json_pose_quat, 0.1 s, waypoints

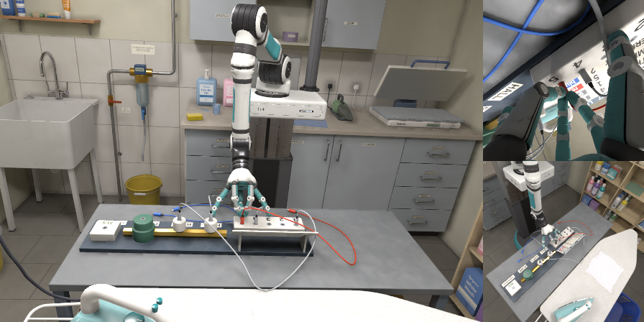R 526 -121 77, 69 5 -72, 72 5 70, 5, tips 0 -7 144, 97 -31 141, 7 10 147, -9 9 147, -97 -31 141. Base. Camera 1527 -186 706, -91 5 -40, 3 100 6
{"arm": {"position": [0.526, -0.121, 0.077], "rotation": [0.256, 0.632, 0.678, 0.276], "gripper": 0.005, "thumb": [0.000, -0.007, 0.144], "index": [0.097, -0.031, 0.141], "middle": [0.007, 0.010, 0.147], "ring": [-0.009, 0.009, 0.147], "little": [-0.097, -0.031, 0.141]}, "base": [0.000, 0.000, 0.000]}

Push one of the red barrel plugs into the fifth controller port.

{"arm": {"position": [0.526, -0.121, 0.073], "rotation": [0.252, 0.636, 0.675, 0.278], "gripper": 0.008, "thumb": [0.000, -0.016, 0.146], "index": [0.105, -0.034, 0.136], "middle": [0.009, 0.012, 0.145], "ring": [-0.009, 0.012, 0.146], "little": [-0.106, -0.035, 0.135]}}
